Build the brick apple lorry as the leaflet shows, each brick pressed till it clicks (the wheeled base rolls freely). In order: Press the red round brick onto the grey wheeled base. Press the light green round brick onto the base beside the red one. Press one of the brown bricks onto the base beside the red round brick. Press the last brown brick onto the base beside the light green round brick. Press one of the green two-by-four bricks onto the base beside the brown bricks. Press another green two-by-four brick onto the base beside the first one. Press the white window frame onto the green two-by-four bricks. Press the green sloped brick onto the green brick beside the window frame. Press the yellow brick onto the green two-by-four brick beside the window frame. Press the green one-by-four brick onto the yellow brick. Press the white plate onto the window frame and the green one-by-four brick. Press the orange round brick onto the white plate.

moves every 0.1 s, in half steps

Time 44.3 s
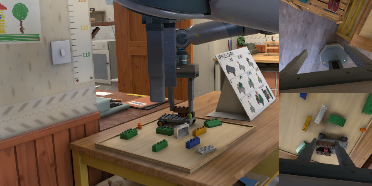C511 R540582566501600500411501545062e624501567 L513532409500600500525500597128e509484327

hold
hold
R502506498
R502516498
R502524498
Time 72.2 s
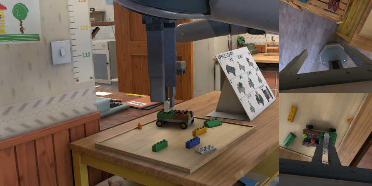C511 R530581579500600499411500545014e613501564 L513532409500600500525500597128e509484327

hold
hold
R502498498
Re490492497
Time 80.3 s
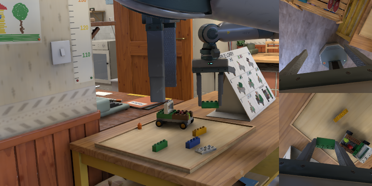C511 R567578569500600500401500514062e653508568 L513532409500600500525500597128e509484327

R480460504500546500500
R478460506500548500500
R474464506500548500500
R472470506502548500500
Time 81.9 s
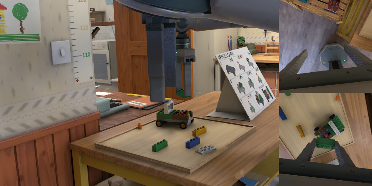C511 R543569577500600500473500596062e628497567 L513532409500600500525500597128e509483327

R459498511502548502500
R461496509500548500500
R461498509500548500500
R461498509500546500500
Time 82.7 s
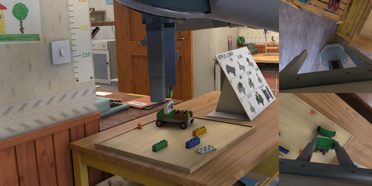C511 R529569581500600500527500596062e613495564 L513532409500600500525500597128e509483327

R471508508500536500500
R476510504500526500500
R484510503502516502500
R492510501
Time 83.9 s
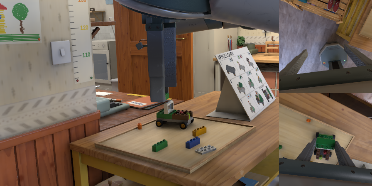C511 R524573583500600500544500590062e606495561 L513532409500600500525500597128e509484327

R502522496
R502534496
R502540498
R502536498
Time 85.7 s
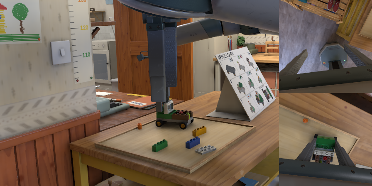C511 R524584582500600500545500589062e605500562 L514532409500600500525500597128e509484327

R502532498
hold
hold
R504512498
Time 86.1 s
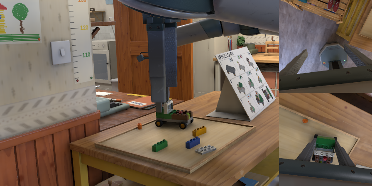C511 R524585582500600500545500589062e605501562 L514532409500600500525500597128e509484327

R504500498
R504498496
R504496496500500500514
hold
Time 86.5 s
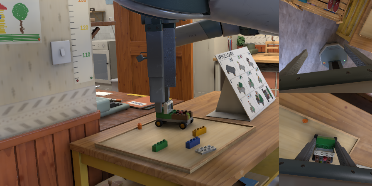C511 R524585582500600500545500589067e605501562 L513532409500600500525500597128e509484327

hold
hold
hold
hold
R502476498
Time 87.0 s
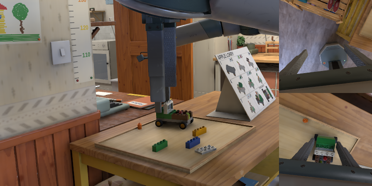C511 R524585582500600500545500589076e606500562 L513532409500600500525500597128e509484327

R502452498
R504416496500502500500
R509394491500506500500
R520380476500510500500e518454501
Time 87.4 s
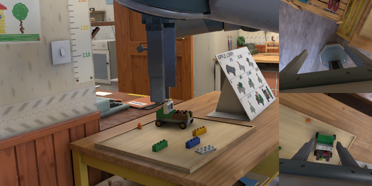C511 R524576582500600500545500589076e608496562 L513532409500600500525500597128e509484327

R533382459500514500500e532452504
R553406434500516498500
R569434412500516498500
R582466397500516498500
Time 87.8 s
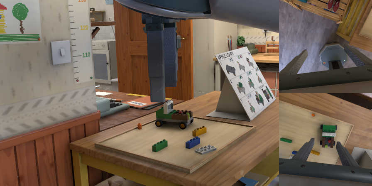C511 R532556573500600500554500584076e617490564 L513532409500600500525500597128e509483327

R586488391498516498500
R586510393498516498500
R582530397498516498503
R569564410498516498500e545526509
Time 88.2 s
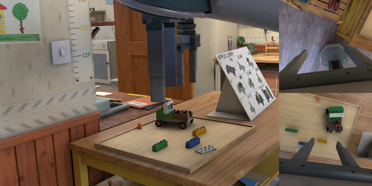C511 R546556555500600501562500579079e631493567 L514532409500600500525500597128e509483327

R555592430498516498500
R538612451498516498500
R526616468498514500500
R515602483498512500500
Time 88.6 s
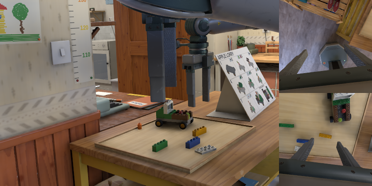C511 R554574545500600500569499573079e635498568 L513532409500600500525500597128e509484327

R507582491498510500500
R504552494
R502530496
R500512496
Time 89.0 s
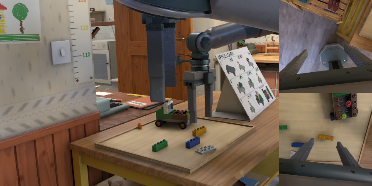C511 R555586544501600499572500569079e635502568 L513532409500600500525500597128e509483327

R502504498
hold
hold
hold
R500514498
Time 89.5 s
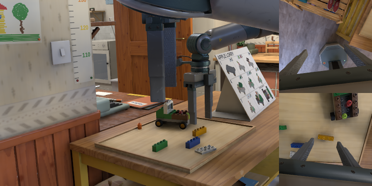C511 R555587544500600499572500569079e635502568 L513532409500600500525500597128e509483327

R500530500e486502499
R500544500e484504499
R500544500e484504499
R502538498
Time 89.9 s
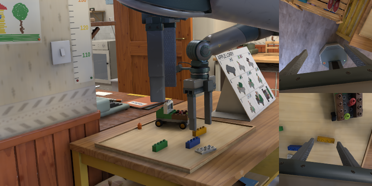C511 R554593544501600499572500569079e633503568 L513532409500600500525500597128e509483327

R502526498
R502514498
R502506498
hold
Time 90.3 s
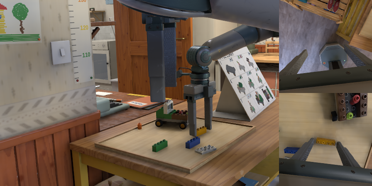C511 R554597544500600499572500569079e632504568 L513532409500600500525500597128e509483327

hold
R502498498500500502470
hold
hold
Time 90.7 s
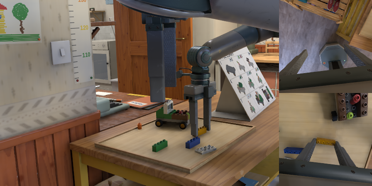C511 R555597544500600499572501569063e633504568 L513532409500600500525500597128e509483327

hold
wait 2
R500476500502498500500
R500452500502496500500
R494420506500490500500
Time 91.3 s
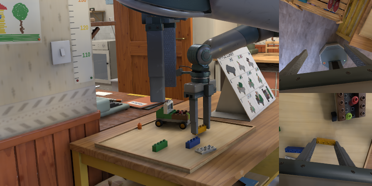C511 R554594545500600500571500570062e633503568 L513532409500600500525500597128e509483327

R491398515500484500500
R481388534500478498500e494468496
R468392553500476498500e482464495
R452420578500474498500e461466493
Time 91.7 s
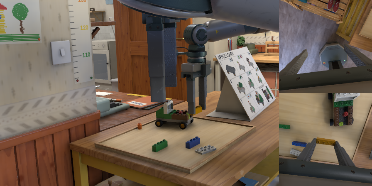C511 R551577550500600500563500578062e634499568 L514532409500600500525500597128e509484327

R441450595500474500500
R436478603502476500500
R440492601502478502500
R449502586502482502500
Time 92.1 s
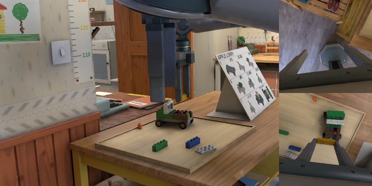C511 R540571567501600499551501586062e625495566 L513532409500600500525500597128e509484327

R459504569502486502500
R475508544
R486508523504496502500
hold
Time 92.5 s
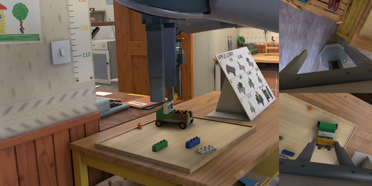C511 R535572577500600499545501589062e619496565 L513532409500600500525500597128e509484327

hold
hold
R502510498
R502524496
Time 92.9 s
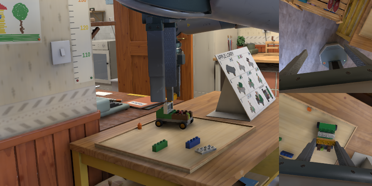C511 R534573577500600500545500589062e619496565 L513532409500600500525500597128e509484326

R502538498
R502542496
R500538498
R500528498
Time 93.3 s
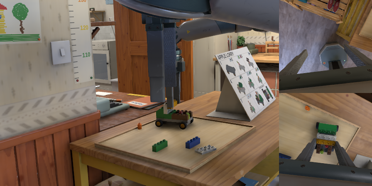C511 R534580577500600500545500589062e618498565 L513532409500600500525500597128e509484327

R500518498
R500510498
R502506498
hold
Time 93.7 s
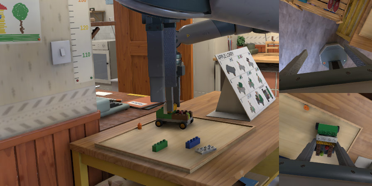C511 R534583577500600500545500589062e618499565 L513532409500600500525500597128e509484327

hold
hold
R502500500
R502504500
R502508498
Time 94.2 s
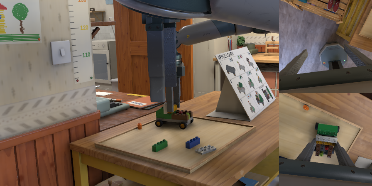C511 R534584577500600500545500589062e618500565 L513532409500600500525500597128e509484327

R502510498e486496497
R502518498e486500497
R502524498
R504524498
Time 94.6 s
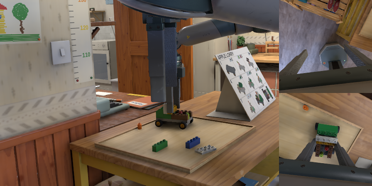C511 R534585577499600500545500589063e617499565 L514532409500600500525500597128e509484327

hold
hold
hold
hold
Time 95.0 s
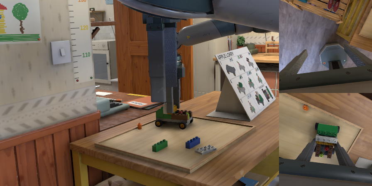C511 R534585577499600501545500589062e617499565 L514532409500600500525500597128e509484327

hold
hold
R504510496
R504500496
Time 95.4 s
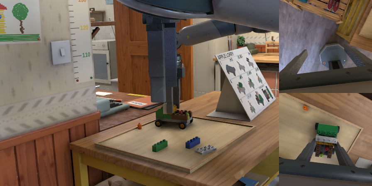C511 R534585577499600501545500589062e617499565 L514532409500600500525500597128e509484327

R504498496
R504498496498500498514
hold
hold
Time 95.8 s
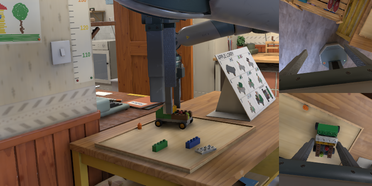C511 R534585577500600500545500589076e617499565 L513532409500600500525500597128e509484327

hold
R502496498
hold
hold
R502476498
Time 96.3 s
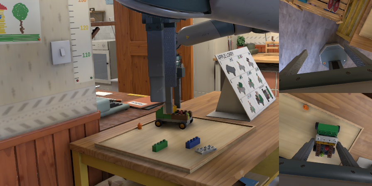C511 R534585577500600499545500589076e617499565 L513532409500600500525500597128e509484327

R502452498
R502420498
R502396496
R497382484500502500500
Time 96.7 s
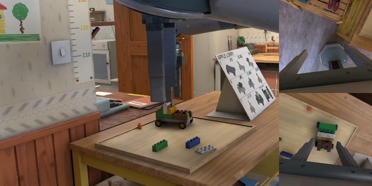C511 R534574577500600499545500589076e618496565 L513532409500600500525500597128e509484326

R494380468500504500500e491454491
R485404435502506500500
R477432406502508500500
R471464382500508498500
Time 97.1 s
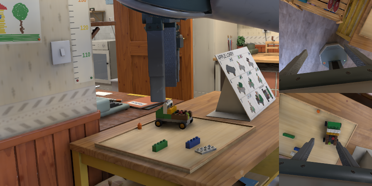C511 R531556566500600500548500588076e618489564 L514532409500600500525500597128e509484326

R468482372500508500500
R468494370498508500500e450478482
R470498368498510500503e446476478
R468498368498510500500e438474473
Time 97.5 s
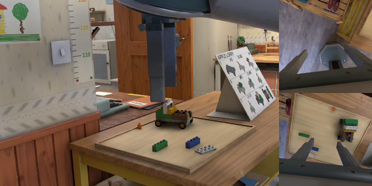C511 R525554543500600500553500585079e610485561 L513532409500600500525500597128e509483327

R470502368500510500500
R468514374500508500500
R471534382498508500500
R476566402498508500500
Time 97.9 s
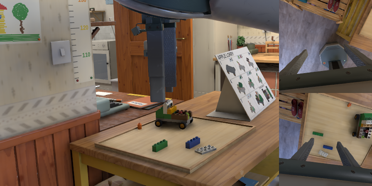C511 R520558522500600500557500582079e599482556 L513532409500600500525500597128e509483327

R484592423498508500500e444526480
R490610451500508500500
R496612468498508500500
R497596482500508502500
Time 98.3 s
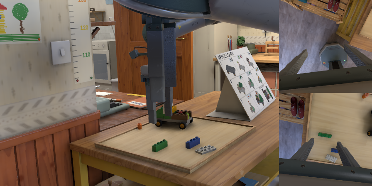C511 R517577513501600500562500579079e590488553 L513532409500600500525500597128e509483327

R501578492
R502550496
R502530498
hold
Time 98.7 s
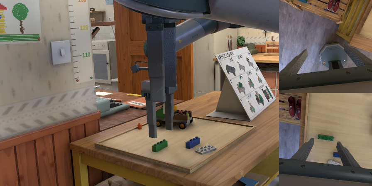C511 R517586513500600500563500578079e588493553 L513532409500600500525500597128e509483327

hold
hold
R500514500
R500532500
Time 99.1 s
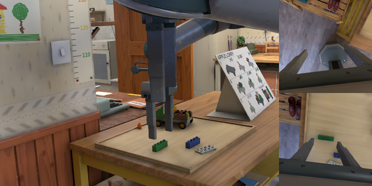C511 R517588513500600500563500578079e588494553 L513532409500600500525500597128e509483327

R500546500e483518493
R500546500
R500536500
R502526498
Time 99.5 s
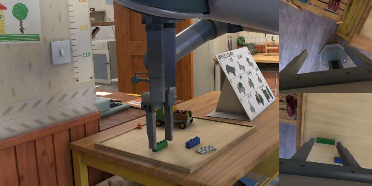C511 R517596513500600500563500578079e586497552 L513532409500600500525500597128e509483327

R502514498
R502508498
hold
hold
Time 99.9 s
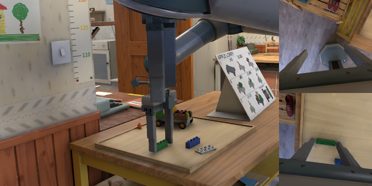C511 R517598513500600500563500578079e586498552 L513532409500600500525500597128e509483327

hold
R502496498500500500470
hold
hold
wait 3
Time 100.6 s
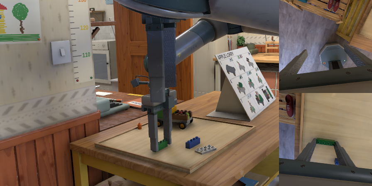C511 R517597513500600500563500578062e586498552 L513532409500600500525500597128e509483327

R502478500
R502454500500498500500
R502420504500496500500
R505398510500494500500
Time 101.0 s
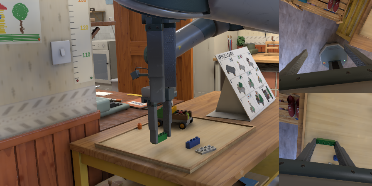C511 R517589514500600500562500579062e588495553 L513532409500600500525500597128e509483327

R510382525500492500500
R515382543500490498500e539452511
R521400569500490498500
R527424592500490498500
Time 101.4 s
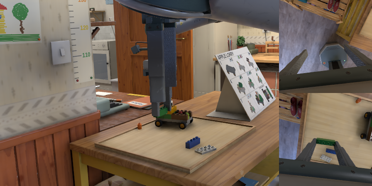C511 R519570522500600500557500582062e595487555 L513532409500600500525500597128e509483327

R533456612500492500500
R536478624500492500500
R536492628502490500500
R536498628502490500500e552514520
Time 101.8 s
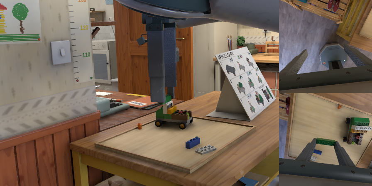C511 R525566544500600499552501585062e607489561 L513532409500600500525500597128e509483327

R536500628502490500500
R536498626502490500500
R533504620502492500500
R533510612502492500500
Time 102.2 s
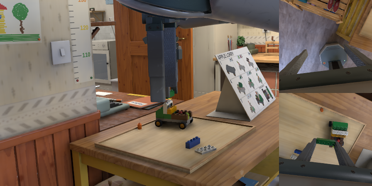C511 R531567566500600499547501588062e616492564 L513532409500600500525500597128e509483327

R527522590502494500500
R519528565502494500500
R511528535
R505520514
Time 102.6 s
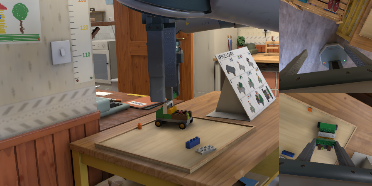C511 R534572577500600499545500589062e618495565 L513532409500600500525500597128e509483326

hold
R502502498
hold
hold
R502508496
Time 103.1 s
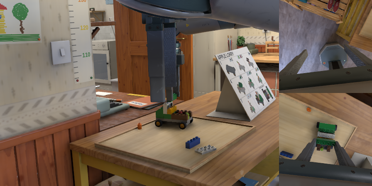C511 R534573578500600500545500589062e618496565 L513532409500600500525500597128e509483326

R502518496
R500524496e490502497
R500524498
R500516498
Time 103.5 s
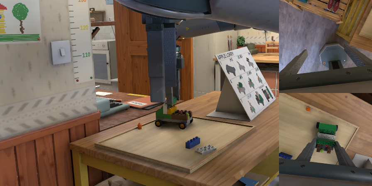C511 R534577577500600500545500589062e617496565 L513532409500600500525500597128e509484327

R500510500
R502504498
hold
hold
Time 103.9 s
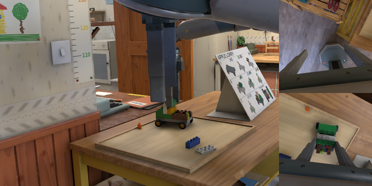C511 R534579578500600500545500589062e617497565 L513532409500600500525500597128e509484327

hold
R500500500
R500504500
R500508498
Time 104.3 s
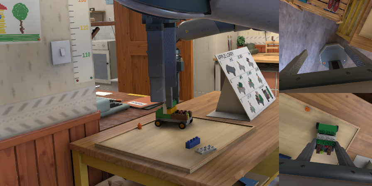C511 R533579578500600500545500589062e617497565 L513532409500600500525500597128e509484327

R502512498
R504518496
R504524496
R504524498
